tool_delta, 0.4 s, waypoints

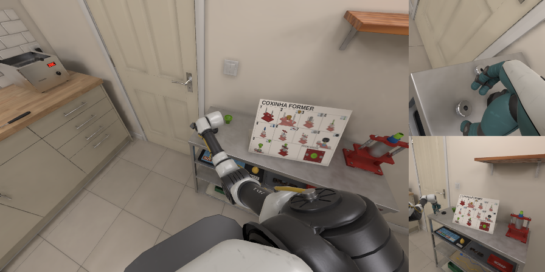R 3 654 605, 0 100 0, -29 0 96, 50, tips 15 14 124, 24 79 125, 6 79 125, -10 40 66, -21 39 60. Base. Head -27 48. Camera 698, 0 75 67, 100 0 0

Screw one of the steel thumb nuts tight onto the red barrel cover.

R500499515500500500490t500505500i500495500m501495500r500499499l500500500 B500500500
